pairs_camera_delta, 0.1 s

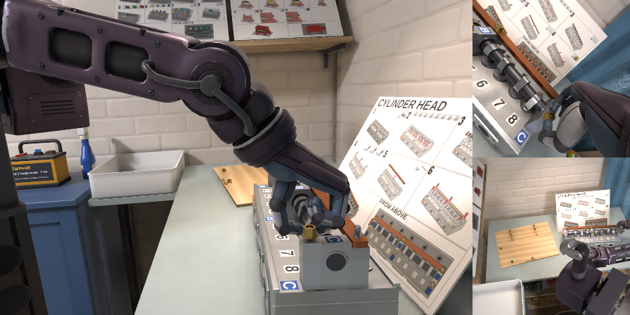R 83 89 345, 5 98 21, 98 -8 16, 8, tips 15 25 90, 15 53 92, 5 38 58, -8 33 53, -18 33 48. Base. Camera 294, -5 -98 -21

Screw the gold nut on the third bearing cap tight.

position x=+0 y=+0 z=+0 thumb thumb_x=-9 thumb_y=+0 thumb_z=+0 index index_x=+8 index_y=-1 index_z=+0 middle middle_x=+0 middle_y=+0 middle_z=-1 ring ring_x=+0 ring_y=+0 ring_z=+0 little little_x=+0 little_y=+0 little_z=+0 | base forward=+0 left=+0 turn_left=+0.0
